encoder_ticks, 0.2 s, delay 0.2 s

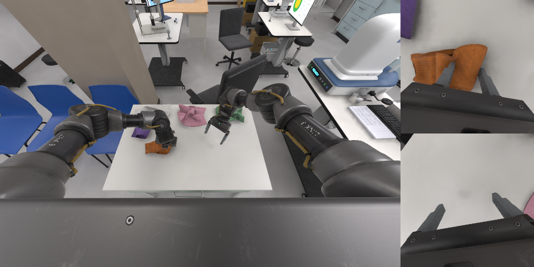R joints 75 1 -127 41 -52 45 1, 535 -84 855, -38 33 -86, 64 77 1, 108. L joints 65 21 -104 87 -68 -41 150, 505 200 821, 27 17 -95, -7 -98 -19, 54. Torso joints 871. Base. Camera 118 0 1553, 53 0 -85, 0 -100 0
2896,2059,605,2520,1459,2562,2061,108,2783,2288,860,3043,1279,1585,3760,54,871,0,0,2048

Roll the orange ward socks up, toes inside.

2896,2057,603,2517,1459,2565,2061,108,2783,2272,850,3026,1248,1574,3774,43,871,0,0,2048
